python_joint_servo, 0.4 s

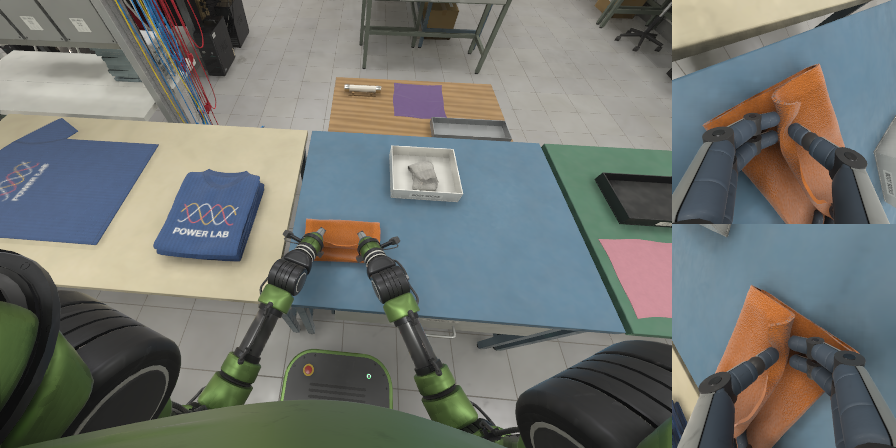R joints -26 -18 114 -7 -25 167, 495 -61 835, 57 1 -82, -67 -57 -47, 10, tips 0 -14 143, 12 13 145, -12 13 145. L joints -18 -21 116 3 -23 158, 495 111 835, 58 1 -82, 71 -50 50, 9, tips 0 13 144, 12 -13 145, -12 -13 146. Torso joints 610. Base. Camera 100 6 1601, 52 5 -85, 9 -100 0
right.servo_j([-0.459, -0.310, 1.993, -0.118, -0.445, 2.915])
right.gripper.move(0.010)
right.move_thumb(0.000, -0.014, 0.143)
right.move_index(0.012, 0.013, 0.145)
right.move_middle(-0.012, 0.013, 0.145)
left.servo_j([-0.314, -0.361, 2.024, 0.059, -0.403, 2.766])
left.gripper.move(0.009)
left.move_thumb(0.000, 0.013, 0.144)
left.move_index(0.012, -0.013, 0.145)
left.move_middle(-0.012, -0.013, 0.146)
torso.move(0.610)
base.move(0.000, 0.000, 0.000)

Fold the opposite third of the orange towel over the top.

right.servo_j([-0.462, -0.329, 2.058, -0.115, -0.489, 2.911])
right.gripper.move(0.048)
right.move_thumb(0.000, -0.032, 0.145)
right.move_index(0.012, 0.031, 0.147)
right.move_middle(-0.012, 0.035, 0.146)
left.servo_j([-0.316, -0.382, 2.088, 0.050, -0.446, 2.775])
left.gripper.move(0.049)
left.move_thumb(0.000, 0.033, 0.145)
left.move_index(0.012, -0.031, 0.147)
left.move_middle(-0.012, -0.035, 0.146)
